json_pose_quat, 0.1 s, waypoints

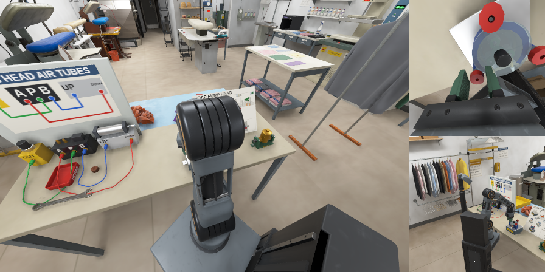R 342 -166 124, 0 1 -100, -71 -71 -1, 34. Base. Head -48 45. Camera -6 106 665, 47 -52 -71, -74 -67 0
{"arm": {"position": [0.342, -0.166, 0.124], "rotation": [0.004, -0.924, 0.384, 0.004], "gripper": 0.034}, "base": [0.000, 0.000, 0.000], "head": [-0.839, 0.790]}

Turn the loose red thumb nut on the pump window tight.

{"arm": {"position": [0.342, -0.165, 0.124], "rotation": [0.004, -0.922, 0.386, 0.003], "gripper": 0.014}, "head": [-0.837, 0.790]}
